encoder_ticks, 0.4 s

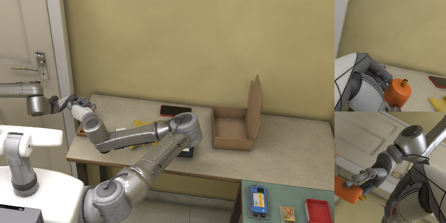R joints 84 53 -94 131 -10 -63 24, 628 -11 173, 98 -10 -20, 10 99 0, 0, tips 19 44 123, 20 55 124, 7 48 70, -11 46 62. L joints 87 56 -93 94 -127 8 -63, 697 17 72, 3 -86 -51, -100 -3 0, 35, tips 14 -25 134, 26 -76 135, 7 -76 135, -11 -47 60. Torso joints 554. Base. Camera -602 -423 1241, 76 5 -65, 12 -99 6
3008,2646,980,3535,1937,1330,2322,0,19,44,123,20,55,124,7,48,70,-11,46,62,3039,2687,992,3113,605,2137,1327,35,14,-25,134,26,-76,135,7,-76,135,-11,-47,60,554,0,0,2048

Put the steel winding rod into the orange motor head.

3034,2624,1014,3416,1985,1445,2304,0,20,52,119,21,48,120,7,48,70,-11,46,61,3040,2687,991,3113,606,2137,1328,20,15,-47,128,25,-65,132,6,-66,131,-11,-47,60,553,0,0,2048
